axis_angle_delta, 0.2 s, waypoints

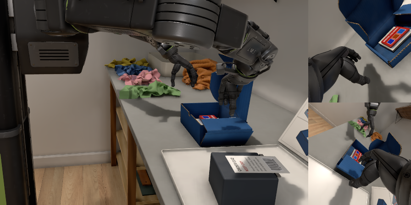R 494 -160 143, 1 9 -100, 9 99 9, 61, tips 13 2 104, 18 76 105, 3 76 105, -10 76 102, -23 76 91. L 474 175 128, 1 0 -100, -99 16 0, 60, tips 12 -3 105, 18 -75 105, 3 -76 105, -11 -76 102, -23 -77 91. Base. Camera 120 -913 390, 21 94 -28, 98 -21 3

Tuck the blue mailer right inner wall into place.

right position: 0.0 0.0 0.0; gripper: 6.1; thumb: 0.0 0.0 0.0; index: 0.0 0.0 0.0; middle: 0.0 0.0 0.0; ring: 0.0 0.0 0.0; little: 0.0 0.0 -0.1
left position: 0.0 0.0 0.0; gripper: 6.1; thumb: 0.0 0.1 0.0; index: 0.0 -0.2 0.0; middle: 0.0 -0.1 0.0; ring: 0.0 0.0 0.0; little: 0.0 0.0 0.0
base: 0.0 0.0 0.0
